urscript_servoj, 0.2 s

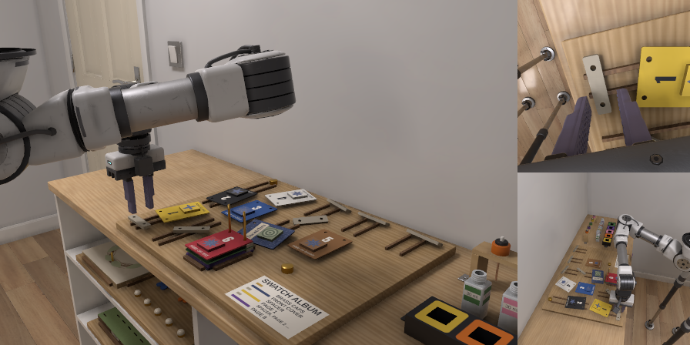R joints 29 98 -96 133 -88 81 12, 522 209 67, 0 0 -100, 100 1 0, 29. Torso joints 645. Base. Camera 127 -674 448, 60 73 -32, 77 -64 -2
servoj([0.5105, 1.7054, -1.6766, 2.3205, -1.5413, 1.4059, 0.2166])
rq_move(188)
set_torso([0.645])
set_base([0.000, 0.000, 0.0000])

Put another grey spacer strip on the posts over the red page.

servoj([0.5079, 1.7034, -1.6763, 2.3199, -1.5438, 1.4027, 0.2188])
rq_move(191)
set_base([0.000, 0.000, -0.0001])
